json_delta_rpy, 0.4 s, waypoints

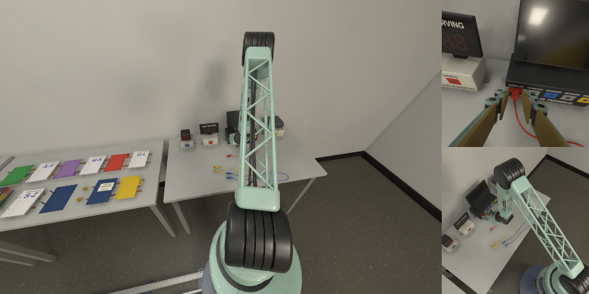R 508 -696 83, 53 -51 -68, -69 -73 1, 33. Base. Camera 28 144 910, 42 -59 -69, -81 -59 0

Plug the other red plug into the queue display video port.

{"arm": {"position": {"x": -23.8, "y": 34.7, "z": 23.9}, "rotation": {"roll": -2.1, "pitch": 0.0, "yaw": 19.7}, "grip": 0.00}, "base": {"forward": 0.1, "left": 0.2, "turn_left": 0.0}}
